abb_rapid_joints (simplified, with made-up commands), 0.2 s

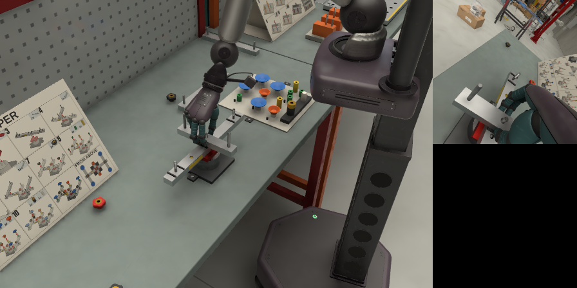R joints 10 58 40 116 -5 -4 -62, 400 259 107, 0 0 -100, 25 97 -1, 25, tips 15 26 124, 24 66 126, 7 66 125, -10 43 56, -22 42 51. Torso joints 863. Base. Camera 35 1149 909, 27 -71 -65, -94 -35 0
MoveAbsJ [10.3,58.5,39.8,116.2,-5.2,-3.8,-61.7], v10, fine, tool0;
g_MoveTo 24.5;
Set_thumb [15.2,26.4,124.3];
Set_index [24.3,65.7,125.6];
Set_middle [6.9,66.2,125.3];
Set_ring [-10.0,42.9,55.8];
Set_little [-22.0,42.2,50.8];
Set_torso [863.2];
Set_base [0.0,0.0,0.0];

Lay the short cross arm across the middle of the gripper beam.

MoveAbsJ [10.2,58.9,39.6,116.1,-5.4,-4.2,-61.8], v20, fine, tool0;
g_MoveTo 10.1;
Set_thumb [19.2,48.4,117.3];
Set_index [22.7,54.4,122.6];
Set_middle [5.6,56.5,121.7];
Set_ring [-10.2,43.2,55.7];
Set_little [-21.3,41.3,51.4];
Set_base [0.0,0.1,0.0];
